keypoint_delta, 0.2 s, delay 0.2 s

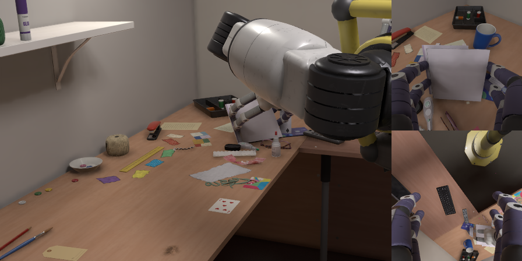R 685 252 1682, 0 100 0, -87 0 -50, 202, tips 29 -117 235, 29 116 235, -29 116 235, -29 -116 235. L 210 552 1975, -33 66 68, 92 5 40, 159, tips 30 93 235, 29 -92 235, -29 -92 235, -29 93 235. Camera 634, -1 29 96, 100 5 0

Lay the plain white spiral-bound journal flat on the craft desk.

R500500500t500500500i500500500m500500500r500500500 L504488491483493500511496512t500483502i500529501m500528502r500472502
